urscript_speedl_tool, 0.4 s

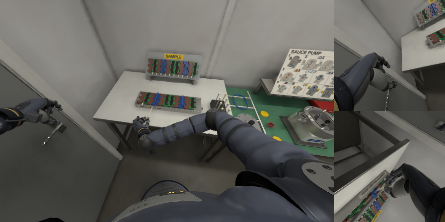R -129 580 387, 27 28 92, -93 33 17, 5, tips 15 34 124, 24 54 126, 7 54 126, -10 41 60, -21 41 55. L -451 378 273, -5 97 25, 19 26 -95, 29, tips 15 -17 125, 15 -77 125, 6 -44 74, -10 -40 66, -22 -39 60. Base. Head -11 52. Camera 664, 0 79 62, 100 0 0

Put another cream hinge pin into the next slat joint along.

speedl(in_tool([0.025, 0.099, 0.026, -0.03, -0.33, -0.02]), a=5) # right
rq_move(255) # right
set_thumb([0.000, 0.000, 0.000]) # right
set_index([0.002, 0.003, 0.001]) # right
set_middle([0.000, 0.000, 0.000]) # right
set_ring([0.000, 0.000, 0.000]) # right
set_little([0.000, 0.000, 0.000]) # right
speedl(in_tool([0.000, 0.000, 0.000, 0.00, 0.00, 0.00]), a=5) # left
rq_move(179) # left
set_thumb([0.000, 0.000, 0.000]) # left
set_index([0.000, 0.000, 0.000]) # left
set_middle([0.000, 0.000, 0.000]) # left
set_ring([0.000, 0.000, 0.000]) # left
set_little([0.000, 0.000, 0.000]) # left
set_base([0.000, 0.000, 0.000])
set_head([0.00, 0.00])
